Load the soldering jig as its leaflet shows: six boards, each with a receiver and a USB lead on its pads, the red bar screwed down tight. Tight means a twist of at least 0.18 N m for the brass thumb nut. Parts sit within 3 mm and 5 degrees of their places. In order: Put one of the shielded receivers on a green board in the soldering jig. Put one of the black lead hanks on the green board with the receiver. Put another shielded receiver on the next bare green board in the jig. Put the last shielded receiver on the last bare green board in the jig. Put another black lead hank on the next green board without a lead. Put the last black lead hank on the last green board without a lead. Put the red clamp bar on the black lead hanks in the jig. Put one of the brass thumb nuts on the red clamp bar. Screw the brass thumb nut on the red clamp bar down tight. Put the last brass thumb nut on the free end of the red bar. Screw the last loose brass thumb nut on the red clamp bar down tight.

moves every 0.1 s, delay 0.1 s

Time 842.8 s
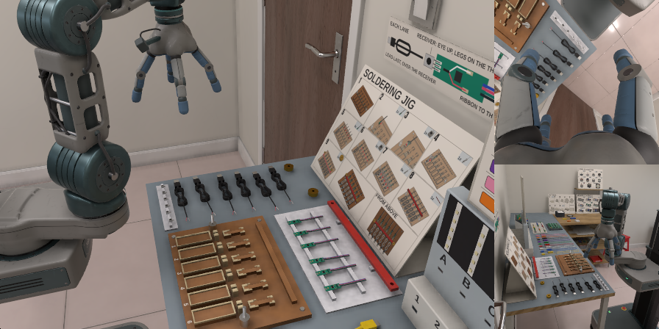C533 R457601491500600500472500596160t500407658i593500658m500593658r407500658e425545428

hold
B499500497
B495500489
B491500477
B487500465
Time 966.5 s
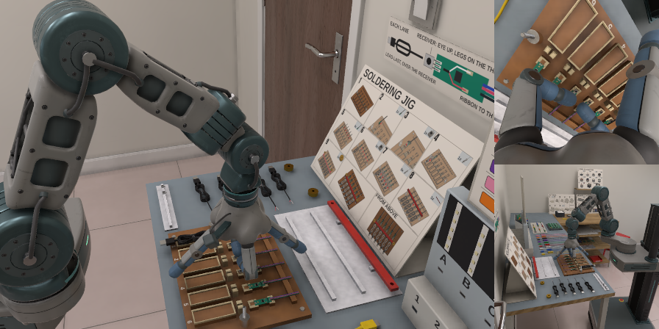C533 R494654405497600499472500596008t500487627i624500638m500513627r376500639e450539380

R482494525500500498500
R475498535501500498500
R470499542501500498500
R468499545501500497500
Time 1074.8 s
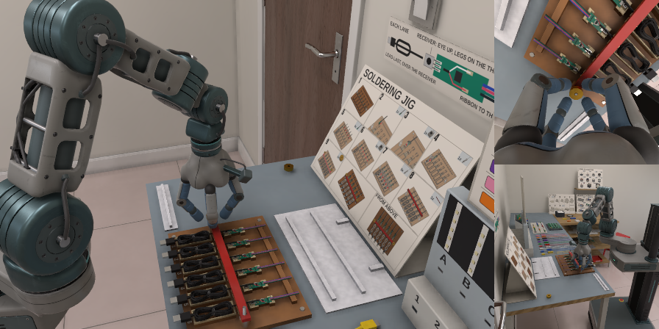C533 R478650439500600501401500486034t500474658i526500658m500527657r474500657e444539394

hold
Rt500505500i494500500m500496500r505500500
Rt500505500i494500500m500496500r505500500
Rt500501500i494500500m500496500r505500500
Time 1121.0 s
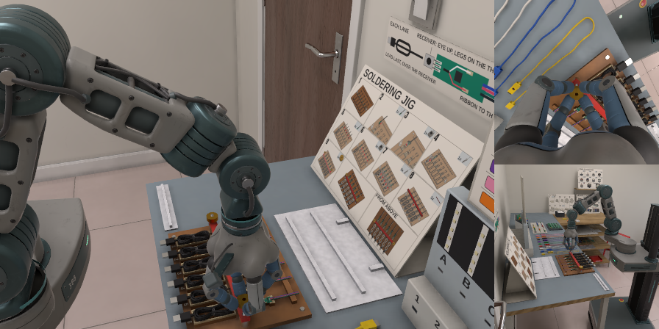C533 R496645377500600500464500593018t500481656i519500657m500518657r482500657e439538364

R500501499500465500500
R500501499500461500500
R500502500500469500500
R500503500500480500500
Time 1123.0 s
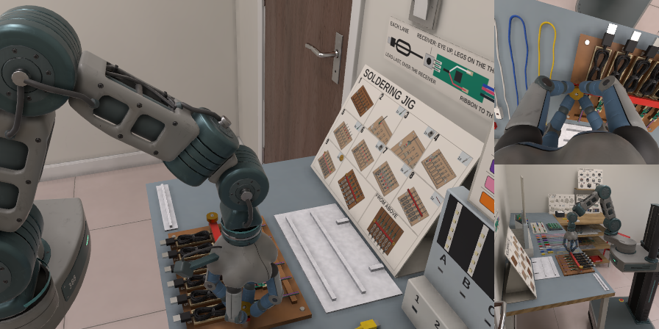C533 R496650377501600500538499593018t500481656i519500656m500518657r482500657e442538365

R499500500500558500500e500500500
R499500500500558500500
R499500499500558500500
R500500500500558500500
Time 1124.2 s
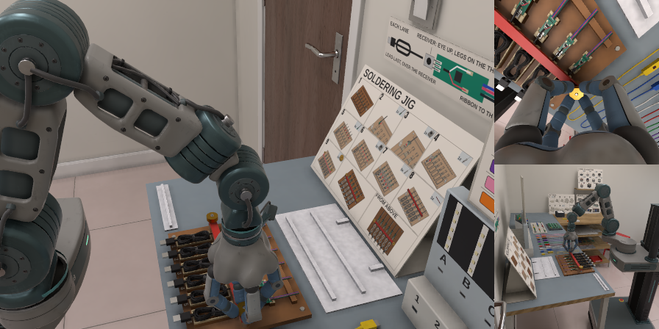C533 R496650377500600500519500402018t500481656i519500656m500518657r482500657e444536367

R500500500500554500500
R501500499500534500500
hold
R500500500500502499500
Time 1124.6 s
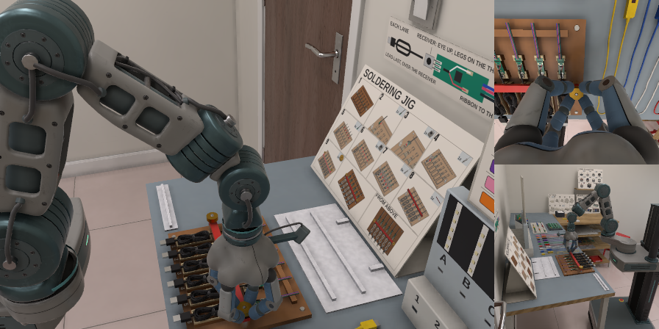C533 R496650377499600500450500414018t500481656i519500656m500518657r482500657e444536369

hold
hold
Rt500510495i484500491m499482490r518500490
Rt500503498i494500497m500494497r506500497
Rt500499500i501500500m500501500r499500500
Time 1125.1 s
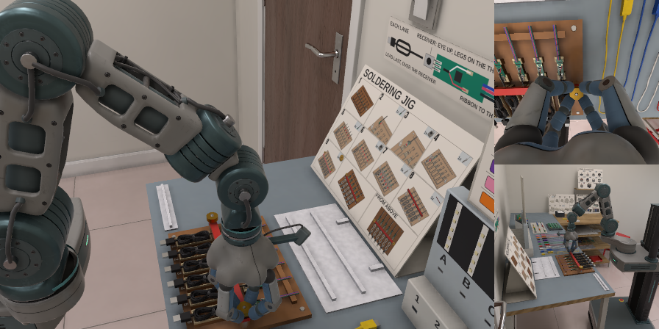C533 R496650377500600500448500414020t500480656i520500657m500519657r481500657e444536369

Rt500497500i503500500m500503500r497500500
Rt500496500i505500500m500504500r496500500
hold
Ri502500500m500504500r496500500
Rt500499500i501500500m500504500
R500500500500496500500t500498501i501500501
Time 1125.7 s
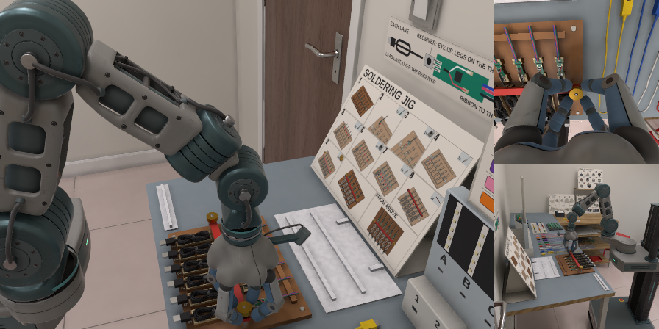C533 R496650377500600500448500414029t500476657i525500657m500523657r476500657e444536369

R500500500500477500500r498500500
R500500500500456500500i501500500r499500500
R500500500500446500500i501500500
R500500499500444500500e498503494
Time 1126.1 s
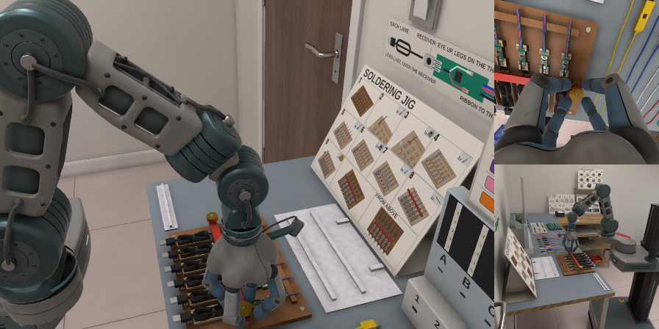C533 R496650377500600500479500402033t500474657i526500657m500526657r474500657e444536369

R500499500500443500500
R500499500500443500500
R500500500500443500500
R500500500500443500500
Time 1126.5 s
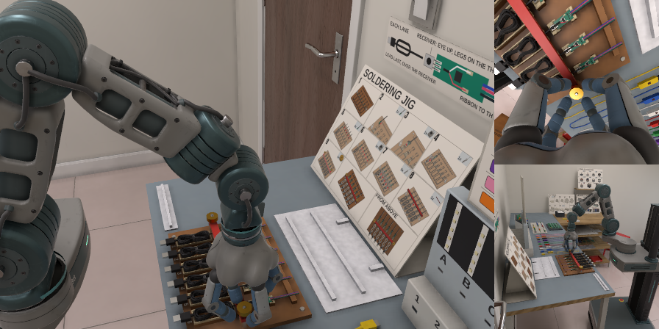C533 R496650377500600500559500419033t500474657i526500657m500526657r474500657e443537367

R500500500500443500500
R500500500500444500500
R500500500500444500500
R500500500500443500500
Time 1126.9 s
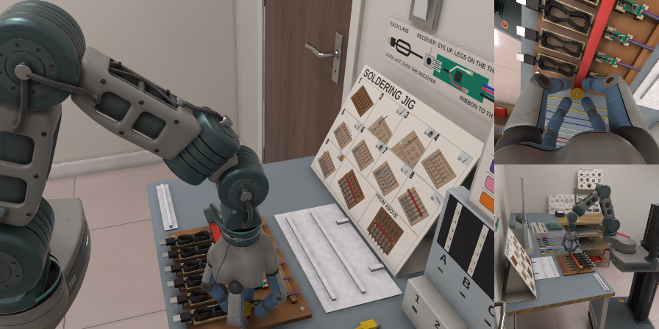C533 R496650377500600500599500490033t500474657i526500657m500526657r474500657e443537366

R500500500500443500500
R500500500499444500500
R500499500500444500500e498504496
R500499500500443500500
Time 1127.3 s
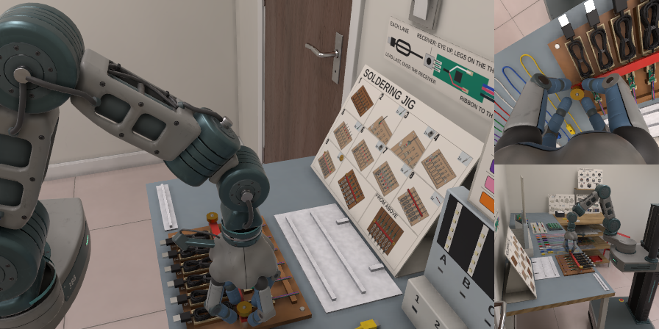C533 R496650377500600500574500567033t500474657i526500657m500526657r474500657e442538365

R500500499500443500500
R501500501500444500500
R500500501500444500500
R499500500500443499500
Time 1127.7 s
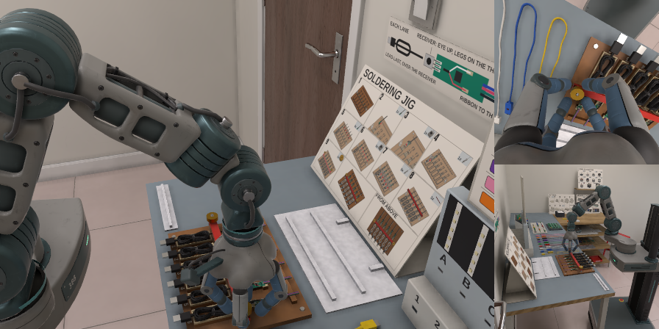C533 R496650377500600500499500600033t500474657i526500657m500526657r474500657e442539364

R500500500500443499500
R500500500500447500500
R500500500500467500500
R500500500500488500500
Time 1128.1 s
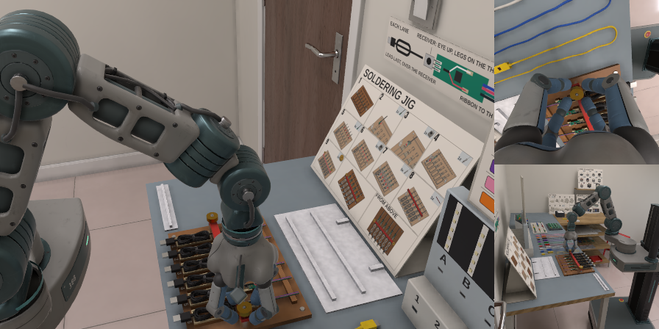C533 R496650377500600500426500567033t500474657i526500657m500526657r474500657e442539364

hold
hold
Rt500505500i495500500m500495500r504500500
hold
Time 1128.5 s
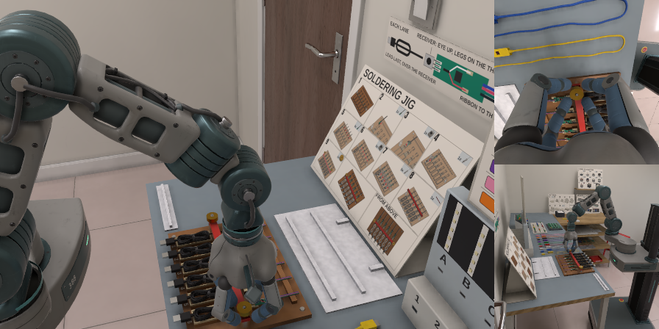C533 R496650377500600500419499559033t500474657i526500657m500526657r474500657e442539364

Rt500505500i495500500m500495500r505500500
Rt500505500i495500500m500495500r505500500
Rt500505500i495500500m500495500r505500500
Rt500501500i499500500m500499500r501500500
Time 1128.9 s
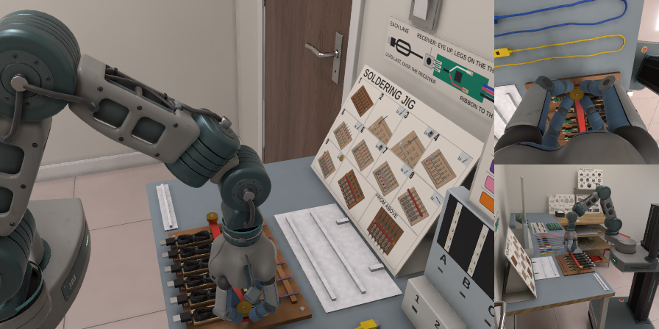C533 R496650377500600500419500559022t500480658i520500658m500521658r479500658e442539364

Rt500506496i491500495m500490495r509500495
Rt500512493i482500490m500481489r518500490
R500500500500504500500t500516491i476500486m500475485r524500486
R500499500500523500500i478500487m500476486r523500487
R500499500500544500500m500477487
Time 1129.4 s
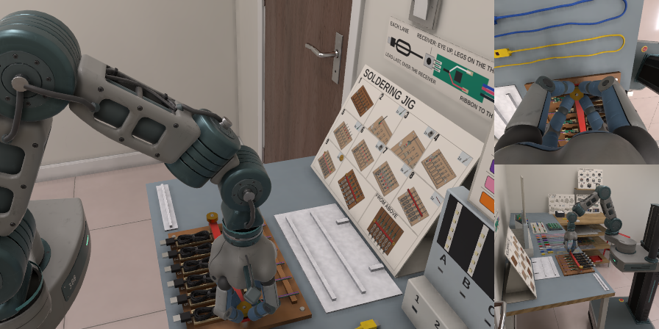C533 R496650377500600500421499561019t500482657i518500657m500519657r481500657e442539364

R500499500500555500500
R500499500500557500500e499500499
R500499500500557500500
R500499500500557500500
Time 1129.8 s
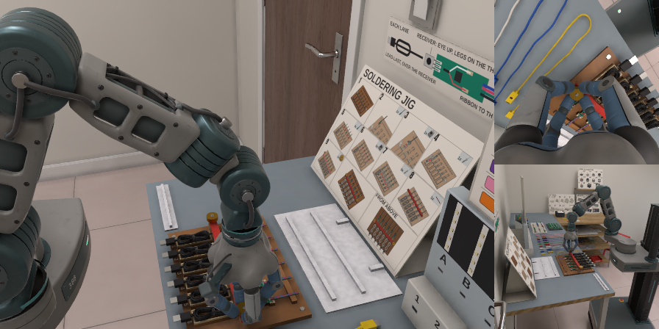C533 R496650377500600501482499598018t500482657i518500657m500519657r481500657e442539364

R501499500500557500500
R501499500500557500500
R501499499500557500500
R501499499500557500500
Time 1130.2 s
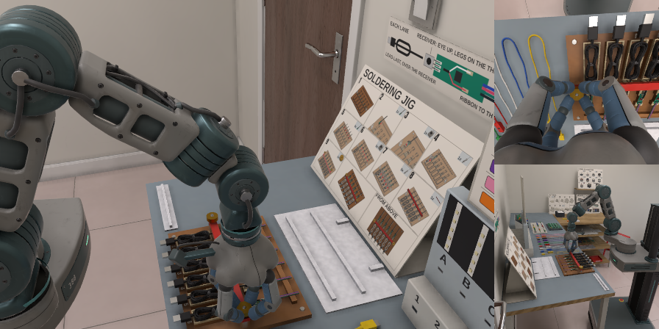C533 R496650377500600500561499579018t500482657i518500657m500519657r481500657e442538365

R501499499500557500500
R501499499500557500500e500500500
R501499499500557500500
R501499499500557500500
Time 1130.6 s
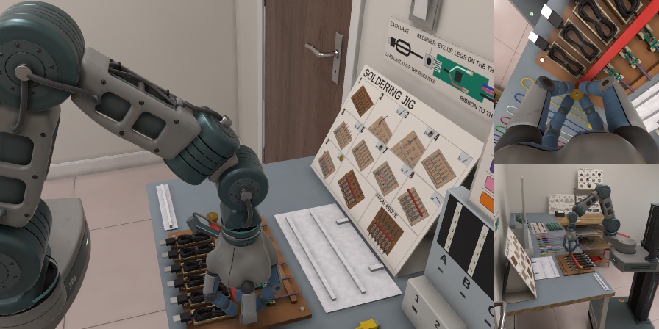C533 R496650377500600500600500507018t500482657i518500657m500519657r481500657e442537366

R501499499500557500500
R500499499500557500500
R500499499500557500500
R500499499500557500500
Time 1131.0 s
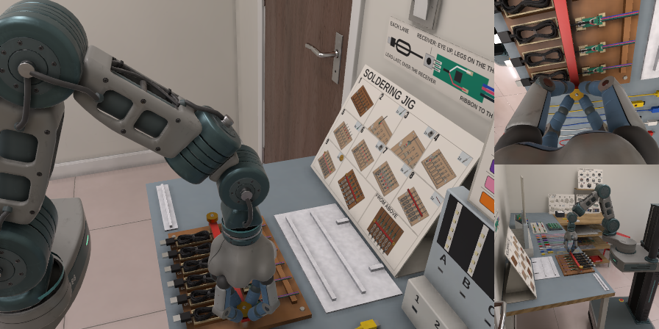C533 R496650377500600500572500430018t500482657i518500657m500519657r481500657e443537367

R500499499500557500500e500500500
R500500499500557500500
R500500498500557500500
R500499499500553500500
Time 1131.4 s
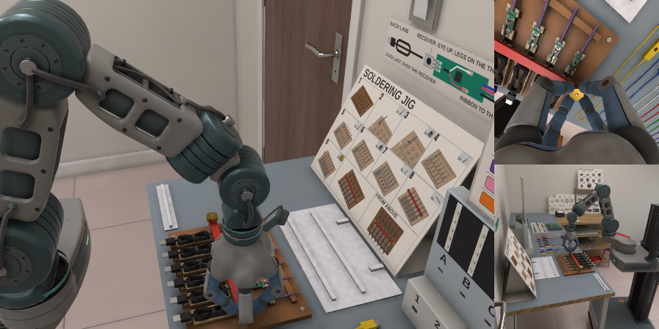C533 R496650377500600500506500400018t500482657i518500657m500519657r481500657e444537368

R500499499499534500500
hold
R499499499500502500500
hold
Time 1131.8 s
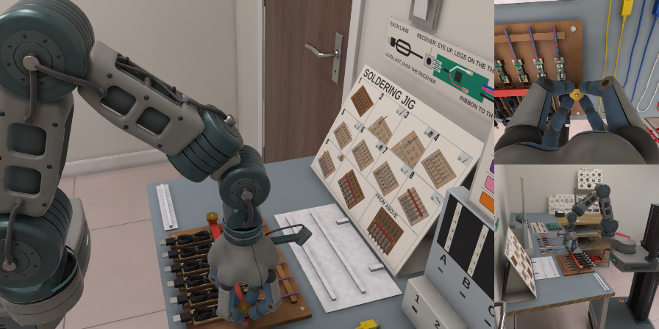C533 R496650377500600499447499415018t500482657i518500657m500519657r481500657e444536369

hold
Rt500511495i483500491m500482491r517500491
Rt500504498i494500497m500494497r506500497
Rt500499500i501500500m500501500r499500500
Rt500497500i503500500m500503500r497500500
R500500499t500496500i505500500m500505500r495500500
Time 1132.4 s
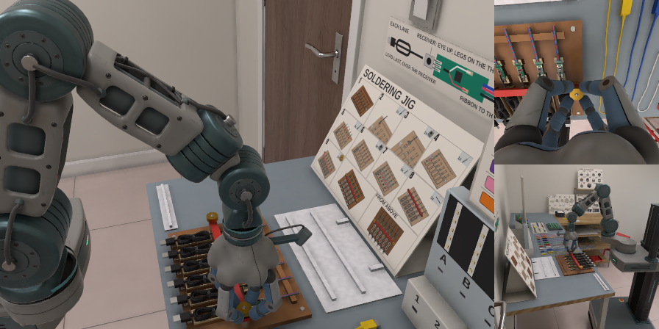C533 R496650377500600500447500415022t500480657i520500657m500521657r479500657e444536369

Rt500495500i506500500m500505500r494500500
R500500500t500495500r496500500
Rt500497500
R499500500500496500500m500501500
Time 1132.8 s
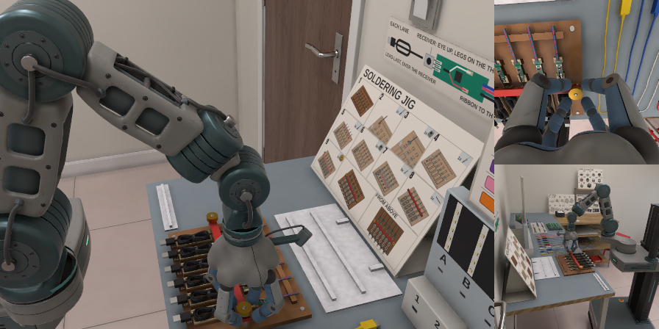C533 R496650377500600500447500415033t500474657i526500657m500526657r474500657e444536369

R500500500500476500500
R500500500500455500500
R500500500500445500500
R500500501500443500500
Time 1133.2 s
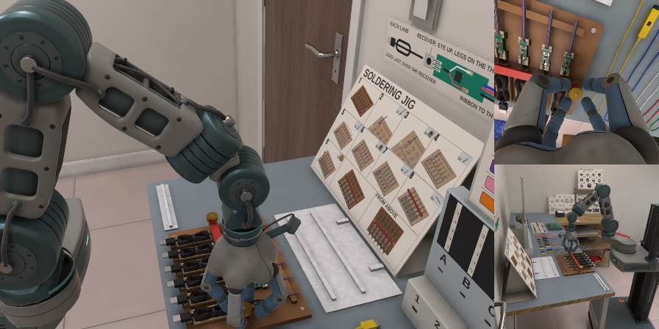C533 R496650377500600500489500401034t500473657i526500657m500526657r473500657e444536368

R500500500500443500500
R500500500500443500500
R500500500500443500500
R500500500500443500500
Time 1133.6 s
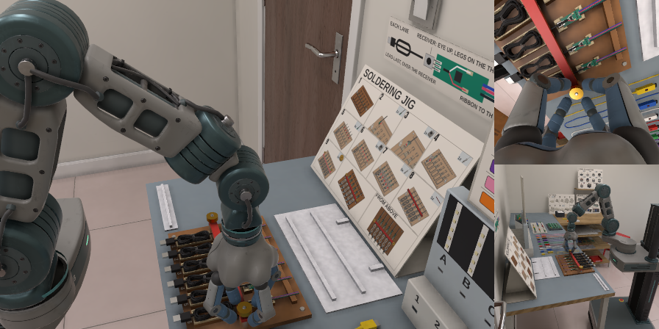C533 R496650377500600499567499426034t500473657i526500657m500526657r473500657e443537367

R500500500500444500500e498503494
R500499500500444500500
R500499500500443500500
R501500501500443500500
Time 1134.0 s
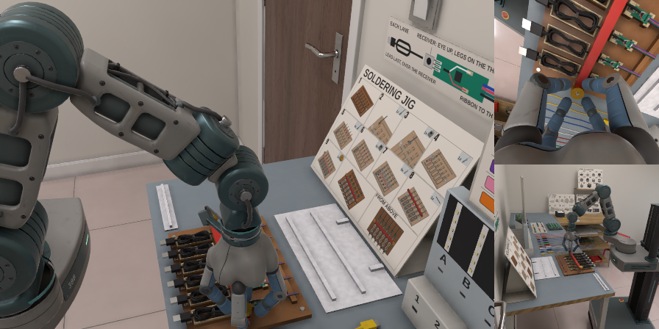C533 R496650377501600500600499500034t500473657i526500657m500526657r473500657e442538365

R500500500500443500500
R499500499500443500500
R500500500500443500500
R500500501500443500500
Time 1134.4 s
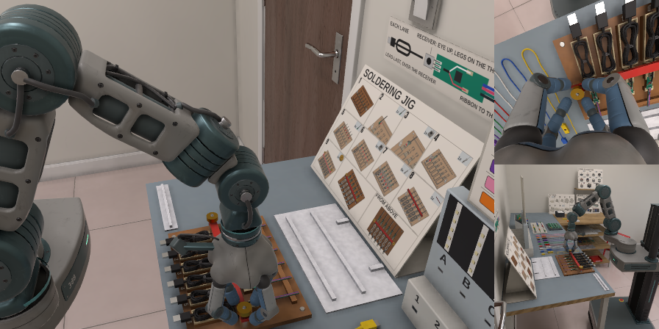C533 R496650377501600501566499575034t500473657i526500657m500526657r473500657e442538365

R500500500499444500500
R500500500499444500500
R500500500500443500500
R500500500500443500500e497504497
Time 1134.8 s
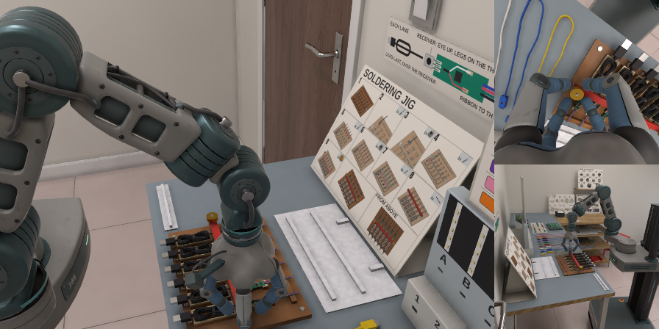C533 R496650377500600500488500599034t500473657i526500657m500526657r473500657e442538364

R500500500500443500500
R500500500500447500500
R501500500500467500500
R500500500500488500500
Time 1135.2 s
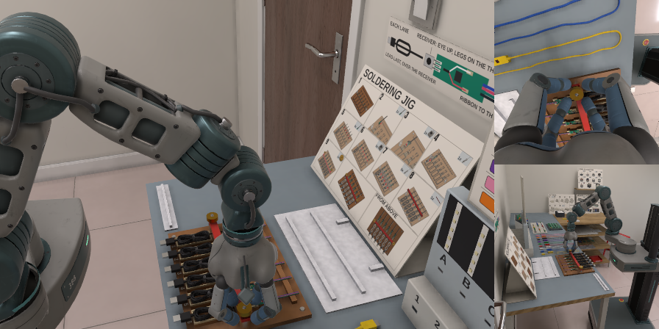C533 R496650377499600500421499562034t500473657i526500657m500526657r473500657e442540364

hold
hold
Rt500504500i496500500m500495500r504500500
hold
Rt500504500i496500500m500495500r504500500
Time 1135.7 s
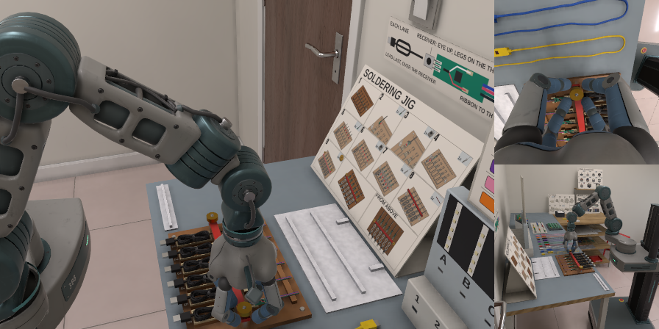C533 R496650377499600500419499558034t500473657i526500657m500526657r473500657e442540364

Rt500504500i496500500m500495500r504500500
Rt500504500i496500500m500495500r504500500
Rt500504500i496500500m500500499r504500500
R500500500500504500500t500499500i496500500m500501499r499500500
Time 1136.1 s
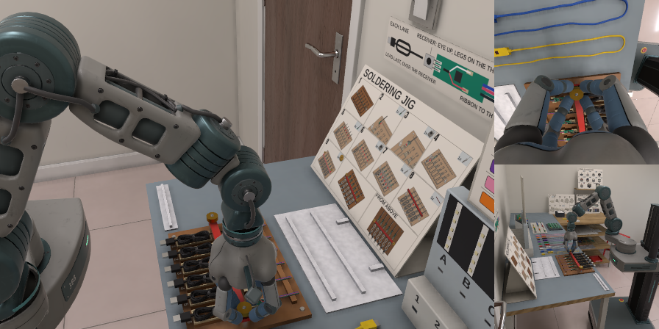C533 R496650377499600500419499558023t500479657i521500657m500521658r478500657e442540364

R500500500500523500500t500505497i492500496m500489495r508500496
R500500500500544500500t500511494i484500491m500479490r517500491
R500500500500555500500t500514493i480500488m500476488r522500488
R500500500500557500500t500515493i478500488m500475487r523500488
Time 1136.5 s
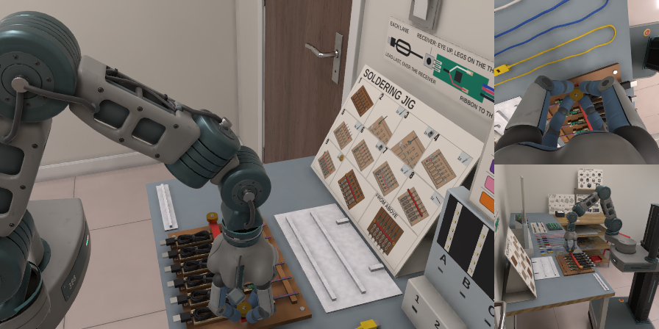C533 R496650377499600500434499575021t500480657i519500657m500520657r479500657e442539364

R501499500500557500500i479500488m500476487
R501499500500557500500r522500488
R501499499500557500500e499500499
R501499499500557500500
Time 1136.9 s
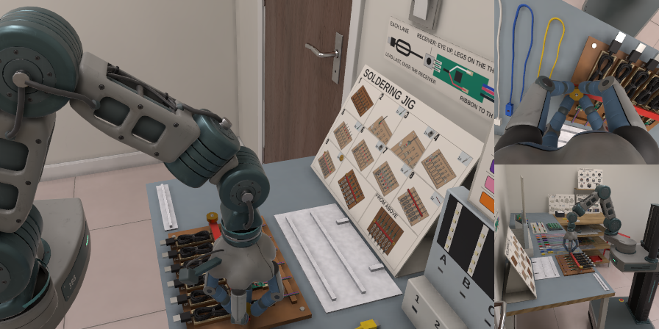C533 R496650377500600501522499597019t500481656i518500657m500519657r481500657e442538365

R501499499500557500500
R501500499500557500500
R501500499500557500500
R501499499500557500500
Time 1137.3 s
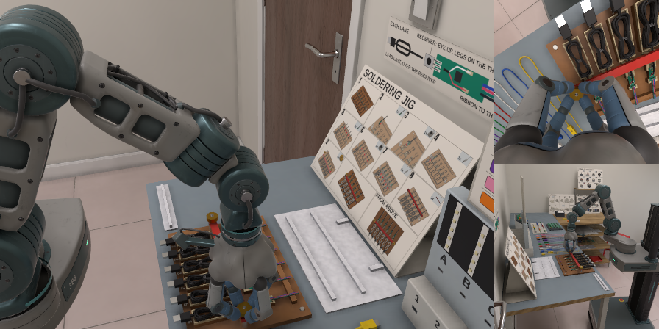C533 R496650377501600500588499548018t500481657i518500657m500519657r481500657e442538365

R501499499500557500500
R500500499500557500500
R500500499500557500500e501500500
R500499499500557501500
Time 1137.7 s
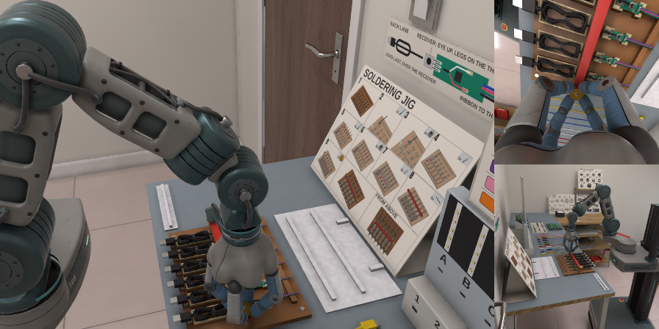C533 R496650377501600500594499467018t500481657i518500657m500519657r481500657e443537366

R500499499500557500500
R500500499500558500500
R500500499500557500500
R500500499500557500500
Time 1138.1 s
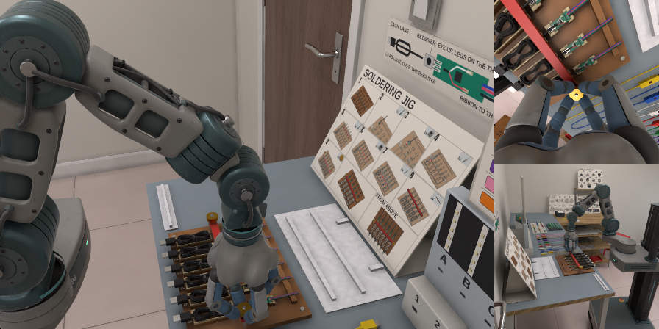C533 R496650377500600500537500407018t500481657i518500657m500519657r481500657e444537367

R500500499500557500500
R500500499500553500500
R500500499500534500500
hold
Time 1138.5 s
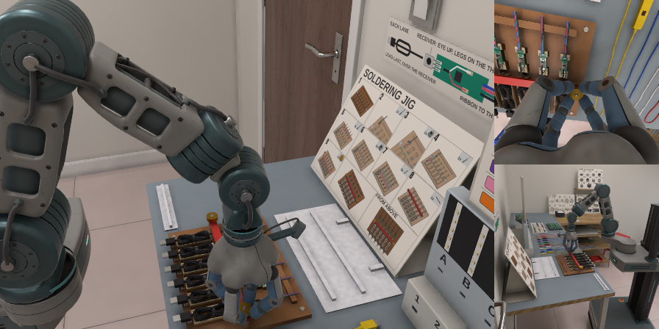C533 R496650377500600500457500409018t500481657i518500657m500519657r481500657e444536369

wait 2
Rt500507496i489500494m500488494r512500494
Rt500499500i499500500m500499500r499500500
Rt500498500i502500500m500502500r498500500
Rt500496500i504500500m500504500r496500500
R499500500t500496500i504500500m500504500r496500500
